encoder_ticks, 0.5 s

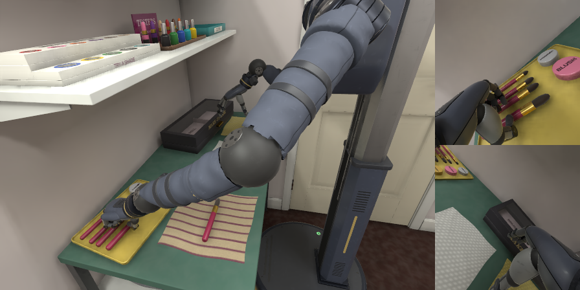R joints -13 16 -8 136 9 -82 9, 384 -192 614, 0 0 -100, 99 16 0, 96, tips 15 -12 123, 21 106 124, 4 106 125, -13 107 122, -28 104 102. L joints 41 50 -76 65 21 -9 55, 612 376 478, 23 -3 -97, -96 14 -23, 11, tips 18 -28 106, 17 -66 108, 6 -43 74, -10 -40 66, -21 -39 60. Torso joints 829. Base. Camera 184 770 1021, 24 -83 -50, -97 -25 -6
1900,2235,1952,3591,2155,1112,2154,96,15,-12,123,21,106,124,4,106,125,-13,107,122,-28,104,102,2517,2622,1187,2793,2287,1945,2675,11,18,-28,106,17,-66,108,6,-43,74,-10,-40,66,-21,-39,60,829,0,0,2048

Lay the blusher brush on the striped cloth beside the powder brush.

1899,2235,1951,3592,2154,1112,2155,96,15,-12,123,21,106,124,4,106,125,-13,107,122,-28,104,102,2572,2645,1097,2820,2355,1930,2666,11,17,-28,106,17,-65,108,6,-43,74,-10,-41,66,-21,-39,60,829,0,0,2048
